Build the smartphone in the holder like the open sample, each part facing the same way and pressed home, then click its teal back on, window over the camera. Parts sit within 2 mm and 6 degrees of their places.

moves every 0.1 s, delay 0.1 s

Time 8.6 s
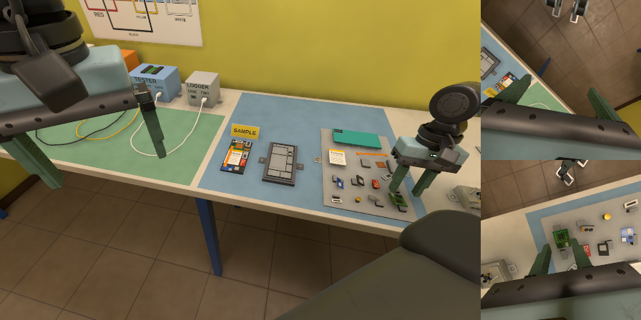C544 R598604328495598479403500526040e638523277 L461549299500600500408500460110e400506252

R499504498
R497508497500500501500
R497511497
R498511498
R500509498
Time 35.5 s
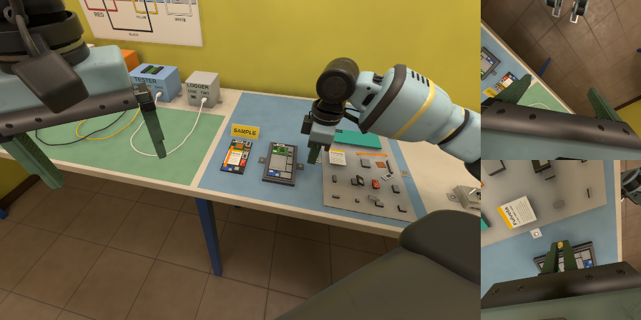C544 R547601355500600500468500405010e609560312 L461549299500600500408500460110e400506252

R480510524501495500500
R488512515501495500500
R495511507
R499509502
R500506500500500500500
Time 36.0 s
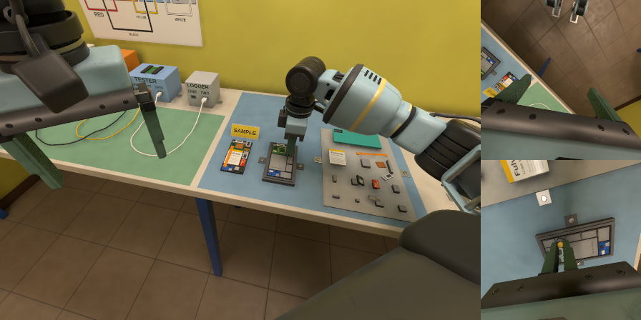C544 R537606366500600500476500403010e596563318 L461549299500600500408500460110e400506252

hold
hold
hold
R501500499
R501501499
R500502500
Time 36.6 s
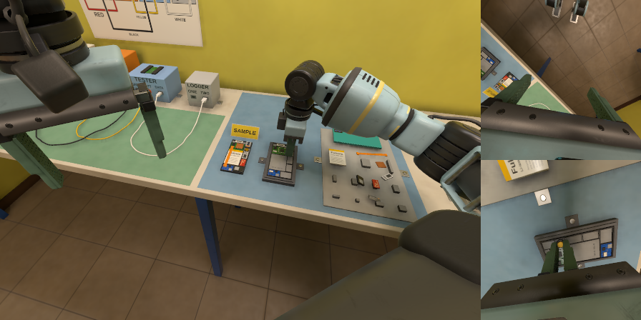C544 R537607366500600500476500403010e596564318 L461549299500600500408500460110e400506252

R500502500
hold
hold
R501502500
R501502500500500500507
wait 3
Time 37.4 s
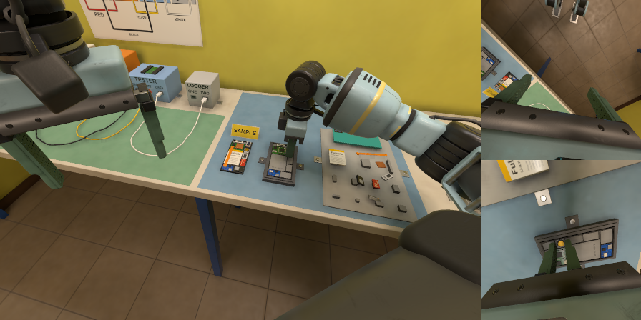C544 R537607366500600501476500403017e596564318 L461549299500600500408500460110e400506252

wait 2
R501497500
R502491499499501500505
R507486496500507500500e507492499
R514486492500514500500e514491496
R525491486500523500500
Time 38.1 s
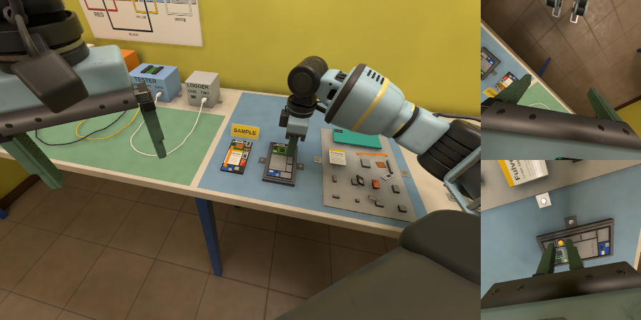C544 R538604365500600500472500404022e598562318 L461549299500600500408500460110e400506252

R536497481500530500500
R542499478500534500500
R543500477499536500500
R544500476499538500500
R544500476500538500500
